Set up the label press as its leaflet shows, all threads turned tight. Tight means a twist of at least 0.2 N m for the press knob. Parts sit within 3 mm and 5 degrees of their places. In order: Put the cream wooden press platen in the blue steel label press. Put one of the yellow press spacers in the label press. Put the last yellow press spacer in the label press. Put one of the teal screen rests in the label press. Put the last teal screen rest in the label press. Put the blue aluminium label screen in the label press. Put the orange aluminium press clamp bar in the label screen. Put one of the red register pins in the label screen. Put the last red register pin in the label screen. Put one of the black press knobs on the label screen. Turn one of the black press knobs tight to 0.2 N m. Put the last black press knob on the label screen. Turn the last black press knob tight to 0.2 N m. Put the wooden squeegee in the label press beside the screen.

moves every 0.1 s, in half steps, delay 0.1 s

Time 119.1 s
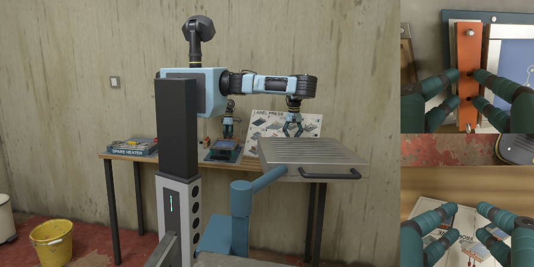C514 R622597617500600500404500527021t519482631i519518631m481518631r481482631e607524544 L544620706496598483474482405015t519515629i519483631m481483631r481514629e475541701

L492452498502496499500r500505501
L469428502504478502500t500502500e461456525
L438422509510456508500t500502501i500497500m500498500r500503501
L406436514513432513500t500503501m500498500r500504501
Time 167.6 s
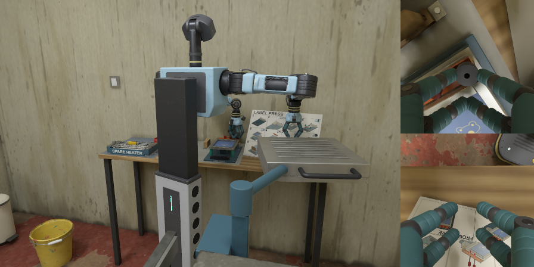C514 R623597617500600500404500527021t519482631i519518631m481518631r481482631e607524544 L556617697499600500567500425019t518517630i519482631m481495626r481505626e483538698

L515498491500374500500t501504500i500495500m500496500r500504500
L518500492500362500500t500506500i500494500m500489502r500511502
L519500496500358500500t500506500i500496500m500487503r500513503
L519498500502358499500t499502500m500488503r500512503
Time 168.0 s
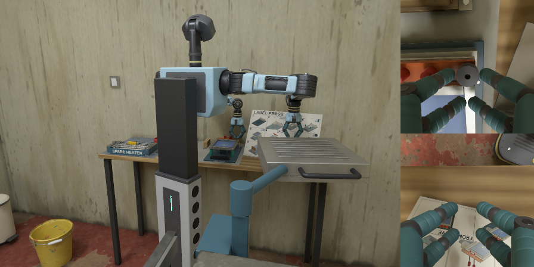C514 R622597617500600500404500527021t519482631i519518631m481518631r481482631e607524544 L559617696499600500599500488031t519524630i519477631m481487628r481513628e486539695

L519498505502356499500t500499501m500492503r500508503
L517498509502356499500m500495502r500505502
L514498512500356500500m500497501r500503501
L512498516500358500500
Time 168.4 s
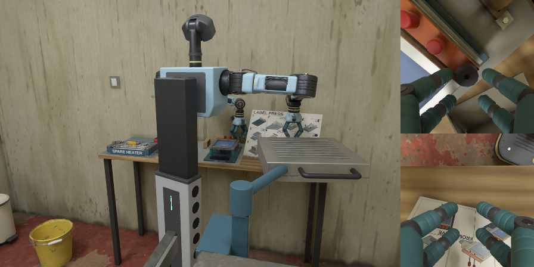C514 R622597617500600500404500527021t519482631i519518631m481518631r481482631e607524544 L562617697500600500583500556033t519524631i519475631m481478631r481522631e488540693

L507500519500358500500
L503500521500358500500m500499500r500501500
L497498523502356499500
L493498520502356499500
